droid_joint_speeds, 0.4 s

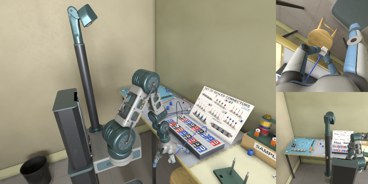R joints 102 -119 31 139 8 -2 -65, 333 -117 -19, 25 -7 -97, 16 99 -3, 17, tips 0 -17 156, 110 0 149, 0 19 157, -110 0 149. Torso joints 592. Base. Camera -63 -686 731, 31 86 -40, 93 -36 -5

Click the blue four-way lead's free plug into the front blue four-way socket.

[-0.02, 0.01, -0.29, 0.07, 0.00, 0.21, -0.02, 0.99, 0.000, -0.003, 0.001, -0.010, 0.000, 0.005, 0.000, 0.012, 0.007, 0.018, 0.000, 0.010, 0.000, 0.000, 0.000, 0.000]
